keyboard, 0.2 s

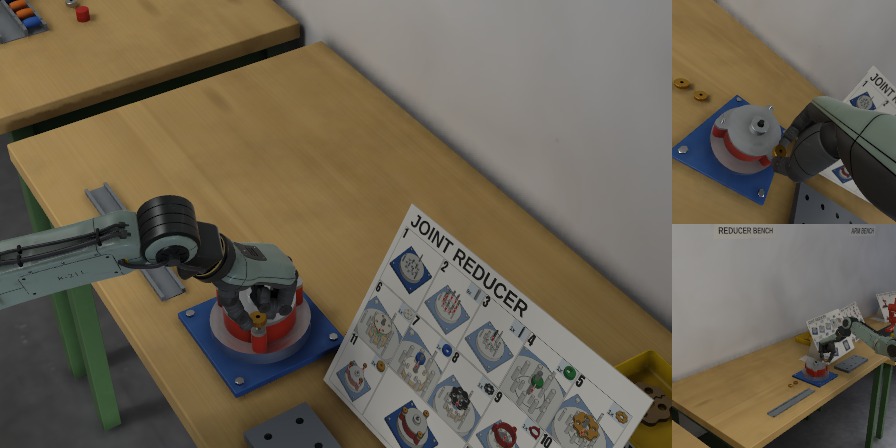R -112 1052 1015, 0 100 -1, 84 1 54, 8, tips 20 37 148, 21 75 150, 9 54 76, -14 51 67. Base. Camera 1975, 0 66 76, 100 0 0

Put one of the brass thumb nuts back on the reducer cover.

> a1 f4 x8
